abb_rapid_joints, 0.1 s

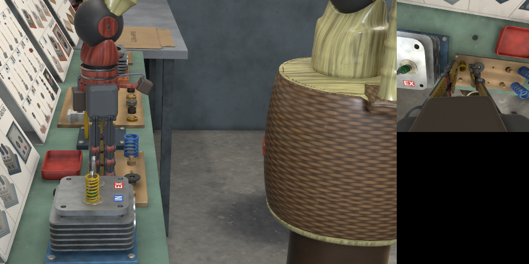R joints -37 28 31 88 0 33 14, 499 348 55, 0 0 -100, 39 -92 0, 31. Torso joints 251. Camera 225 1397 534, 9 -94 -34, -99 -11 5
MoveAbsJ [-36.6,27.7,31.3,87.7,-0.2,33.0,14.1], vmax, fine, tool0;
g_MoveTo 30.7;
Set_torso [250.6];

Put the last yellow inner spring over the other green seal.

MoveAbsJ [-36.6,28.2,31.7,87.6,-0.2,32.1,14.1], vmax, fine, tool0;
